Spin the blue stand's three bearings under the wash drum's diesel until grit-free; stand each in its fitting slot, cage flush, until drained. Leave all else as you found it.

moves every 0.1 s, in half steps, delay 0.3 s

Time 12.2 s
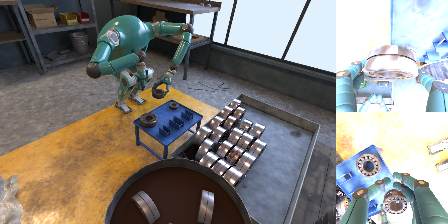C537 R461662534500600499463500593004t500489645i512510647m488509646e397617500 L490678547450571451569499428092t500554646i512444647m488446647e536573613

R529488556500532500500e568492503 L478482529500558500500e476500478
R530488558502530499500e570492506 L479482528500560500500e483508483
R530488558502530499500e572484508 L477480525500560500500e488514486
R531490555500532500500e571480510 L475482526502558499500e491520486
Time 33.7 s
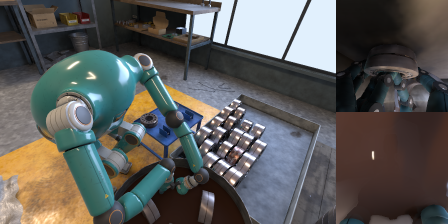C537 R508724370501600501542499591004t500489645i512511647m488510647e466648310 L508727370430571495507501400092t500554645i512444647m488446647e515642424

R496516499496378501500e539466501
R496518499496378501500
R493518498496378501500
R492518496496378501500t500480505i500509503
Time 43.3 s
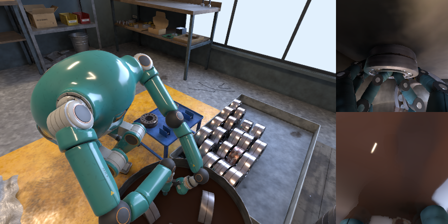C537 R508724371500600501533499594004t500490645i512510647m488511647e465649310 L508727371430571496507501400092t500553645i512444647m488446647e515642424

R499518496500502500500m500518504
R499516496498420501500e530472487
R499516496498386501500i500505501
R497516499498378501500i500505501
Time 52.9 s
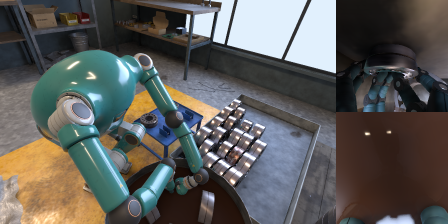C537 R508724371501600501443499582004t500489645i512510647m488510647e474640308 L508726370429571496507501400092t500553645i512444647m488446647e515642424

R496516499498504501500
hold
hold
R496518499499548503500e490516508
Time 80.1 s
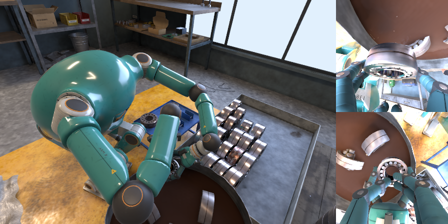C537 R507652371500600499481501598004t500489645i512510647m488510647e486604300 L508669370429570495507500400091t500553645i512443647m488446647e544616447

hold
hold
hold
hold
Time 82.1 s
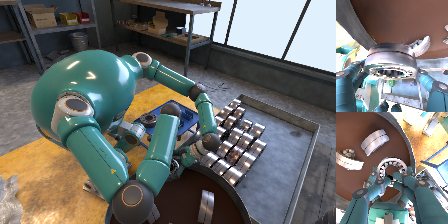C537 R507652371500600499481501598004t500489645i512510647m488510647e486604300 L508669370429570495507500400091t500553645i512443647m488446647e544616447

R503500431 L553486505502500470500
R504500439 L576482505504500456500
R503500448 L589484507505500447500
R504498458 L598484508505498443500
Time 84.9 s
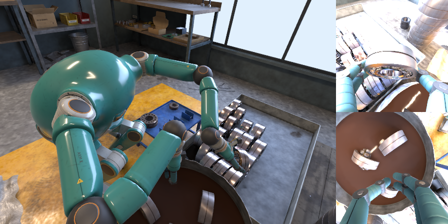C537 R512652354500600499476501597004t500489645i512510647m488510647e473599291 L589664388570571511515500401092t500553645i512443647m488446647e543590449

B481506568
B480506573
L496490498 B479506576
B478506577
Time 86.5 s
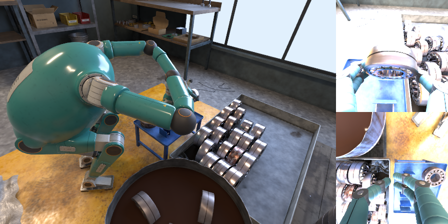C537 R510652442500600499421501561004t500489645i512510647m488510647e518599369 L548664518548571552573500432092t500553645i512443647m488446647e474590537

hold
hold
hold
L496516505503498497500
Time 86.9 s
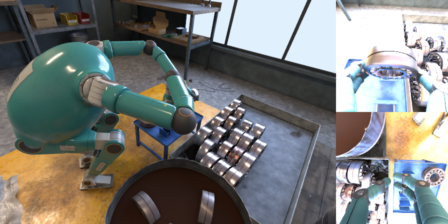C537 R510652442500600499421501561004t500489645i512510647m488510647e518599368 L549664518548571552573500432092t500553645i512443647m488446647e475590537

L494540510507498494500
L491562516507498494500
L494566515508498492500
L493568512507498494500
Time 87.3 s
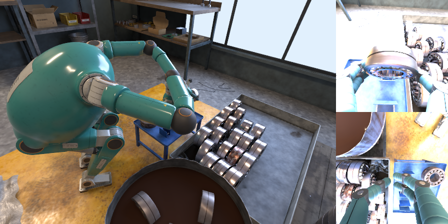C537 R510652442500600499421501561004t500489645i512510647m488510647e518599368 L548669519548569554574500433092t500553645i512443647m488446647e475593536

L495560507504498495500
L497542503
L498524499
L499506497
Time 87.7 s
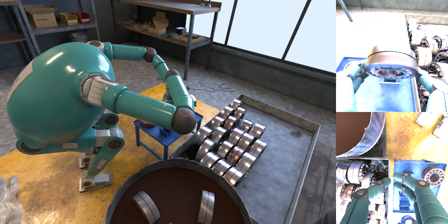C537 R510652442500600499421501561004t500489645i512510647m488510647e518599368 L547685522550565557575500434092t500553645i512443647m488446647e475605533

hold
hold
hold
hold
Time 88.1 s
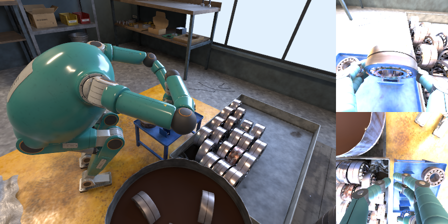C537 R510652442500600499421501561004t500489645i512510647m488510647e518599368 L547689522550565557575500434092t500553645i512443647m488446647e474608532

L501492498
L501490498
L501490498
hold
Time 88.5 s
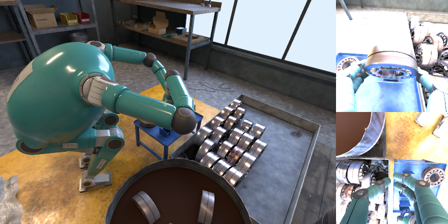C537 R510652442500600499421501561004t500489645i512510647m488510647e518599368 L547689522550565557575500434092t500553645i512443647m488446647e474608532

hold
hold
L499492497
hold
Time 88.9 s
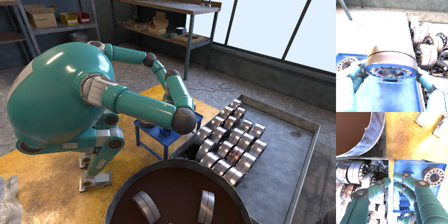C537 R510652442500600499421501561004t500489645i512510647m488510647e518599368 L548689522550565557575500434092t500553645i512443647m488446647e474608532

L499496497
L499502497
L497508497
L497512497503500499500
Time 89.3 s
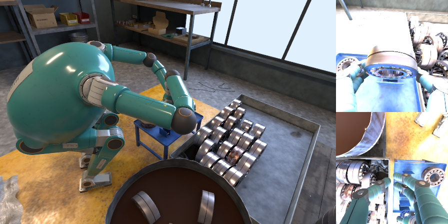C537 R510652442500600499421501561004t500489645i512510647m488510647e518599368 L548689522550565557575500434092t500553645i512443647m488446647e474608531

L499516497
L499522497
L498526499
L499530497
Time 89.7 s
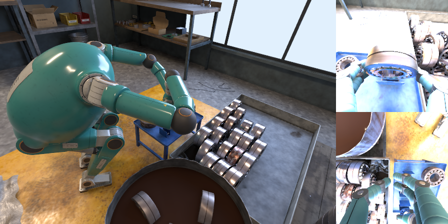C537 R510652442500600499421501561004t500489645i512510647m488510647e518599368 L548693522550565557575500434092t500553645i512443647m488446647e474611530

L499528497
L498522499
L499514497
L499506497
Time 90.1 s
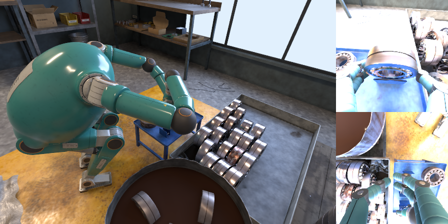C537 R510652442500600499421501561004t500489645i512510647m488510647e518599368 L547701522550565558575500434092t500553645i512443647m488446647e473617526

L499504497
hold
hold
L498494499500500500500
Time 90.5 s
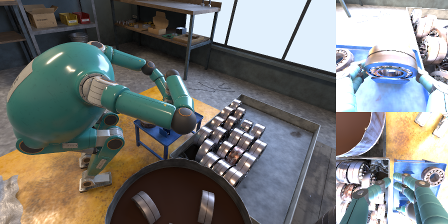C537 R510652442500600499421501561004t500489645i512510647m488510647e518599368 L548703522550564558576500435091t500553645i512443647m488446647e473619525

hold
hold
hold
L498494499
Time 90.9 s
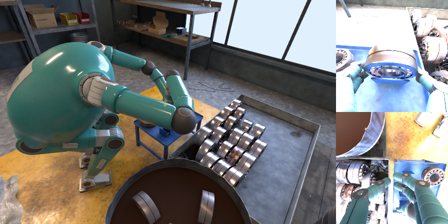C537 R510652442500600499421501561004t500489645i512510647m488510647e518599368 L548703522550564558576500434092t500553645i512443647m488446647e473619525

hold
hold
hold
Rt500496500i500504500m500504500 L500498500t500462494i500534497m500532497
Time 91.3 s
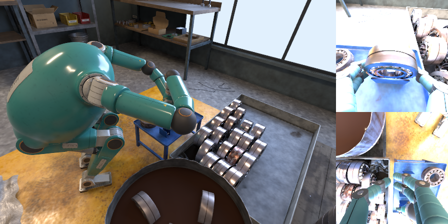C537 R510652442500600499421501561004t500489645i512510647m488510647e518599368 L548703522550564558575500434092t500553645i512443647m488446647e473619526

Rt500487500i500513500m500513500 Lt500487500i500512501m500511501
Rt500479500i500521500m500521500 Lt500501500i500499500m500499500
Rt500480500i500520500m500520500 Lt500502500i500498500m500498500
Ri500514500m500514500 Lt500503500i500497500m500497500
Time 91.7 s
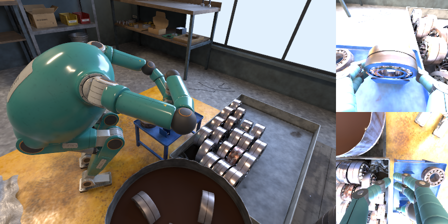C537 R510652442500600499421501561007t500487645i512512646m488512646e518599368 L548703522550564558576500435092t500553645i512443647m488445647e473619525

Lt500503500i500496500m500497500
Lt500510500i500492500m500492500
Lt500508500i500495500
Lt500505500i500499500m500497500
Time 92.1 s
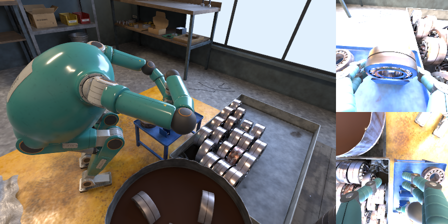C537 R510652442500600499421501561049t500466646i512532647m488532647e518599368 L548702522550564558576500435099t500557645i512440647m488442647e473619525

Li500504500m500501500
L497502497t500499500
L490496487497500501500
L481486477
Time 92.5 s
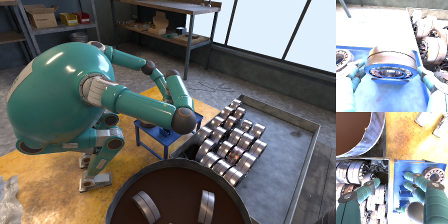C537 R510652442500600499421501561052t500465646i512534647m488534647e518599368 L548703522550564558576500435111t500564645i512436647m488437647e473619525

L475468470
L472452467
L475438470
L481428477
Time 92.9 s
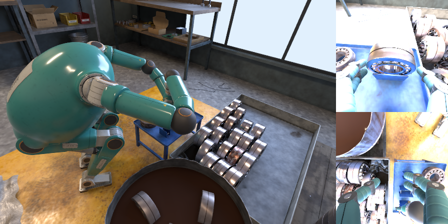C537 R510652442500600499421501561052t500465646i512534647m488534647e518599368 L545701519550565557576500434109t500563645i512438647m488437647e474616527

R497504503500498500500 L485422485
R491508507500496500500 L488422493502500501500
R479518515500492500500 L493434501
R467530523500486500500 L496448509
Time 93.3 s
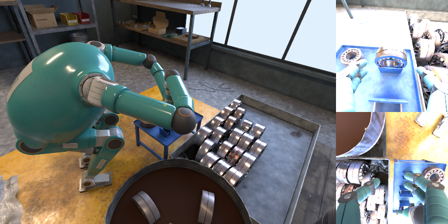C537 R510652442500600499420501561052t500465646i512534647m488534647e518599369 L539684513550565557575499434109t500563645i512438647m488437647e475605531

R456542534500480500500 L497464518
R446550543500476500500 L499476523
R438556546500474500500 L500484526
R439554544502476501500 L500486526
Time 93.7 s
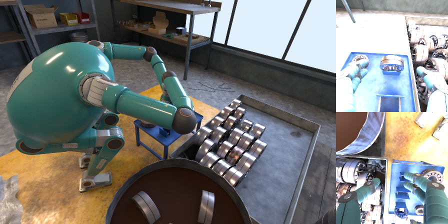C537 R504657446501600499416501554052t500465646i512534647m488534647e520604375 L538673514551564557575500434109t500563645i512438647m488437647e474597536

R451544536502480501500 L501490520
R465532527500486500500 L500492515
R481516514500492500500 L499496508e498488504
hold
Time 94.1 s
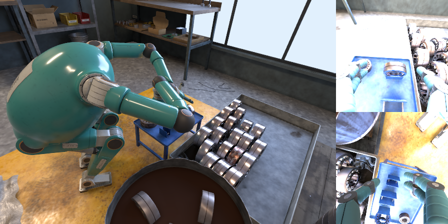C537 R490670457500600500407500536052t500465646i512534647m488534647e520615388 L538669520550564558575500434109t500563645i512438647m488437647e473595540

hold
hold
hold
hold
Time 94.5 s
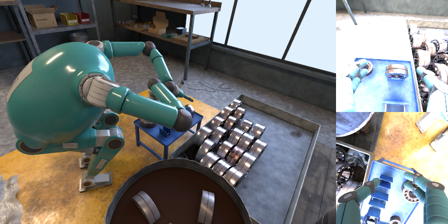C537 R488672458500600500406500533052t500465646i512534647m488534647e520617391 L538668521550564558575500434109t500563645i512438647m488437647e473593541

R502500501 L500502500
R504500500
L500502500
hold
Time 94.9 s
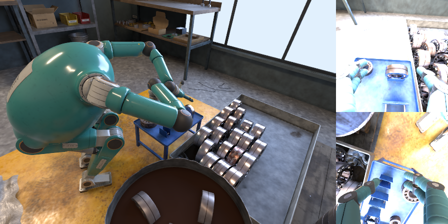C537 R488672458500600500406500533052t500465646i512534647m488534647e520617391 L538668521550564558575500434109t500563645i512438647m488437647e473593541

hold
hold
B500500504
B499500514
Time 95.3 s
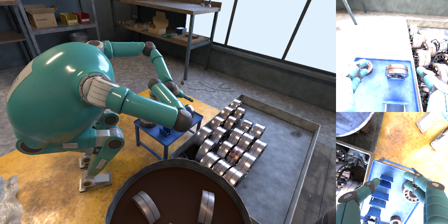C537 R488672458500600500406500533052t500465646i512534647m488534647e520617391 L538669521550564558575500434109t500563645i512438647m488437647e473593541

B498501529
B497501544
B496501556
B495501565
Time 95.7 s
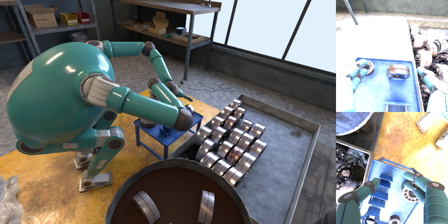C537 R488672461500600500405500530052t500465646i512534647m488534647e522617397 L535669525549564559577500436109t500563645i512438647m488437647e468593544

B495501569
B496501570
B496501567
B496502560
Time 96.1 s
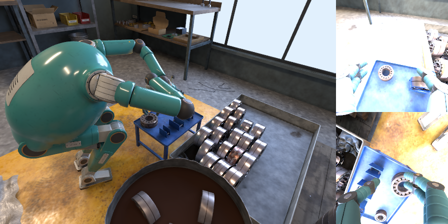C537 R478672482500600500401500510052t500465646i512534647m488534647e525617423 L512669554536564568588500453109t500563645i512438647m488437647e444593558

B496501550
B497501537
B499500522
hold
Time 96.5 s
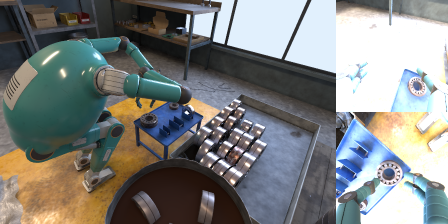C537 R466672498500600500400500492052t500465646i512534647m488534647e523617450 L486669576523564573596500470109t500563645i512438647m488437647e418593567

hold
hold
hold
R500520500
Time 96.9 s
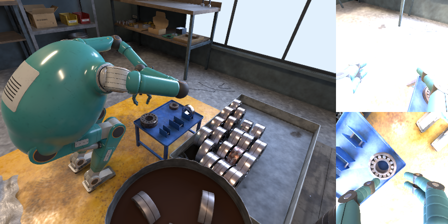C537 R464672501500600500401500488052t500465646i512534647m488534647e522617455 L481669579520564574597500474109t500563645i512438647m488437647e413593568

R501540502
R500558503
R500570503
R500576503
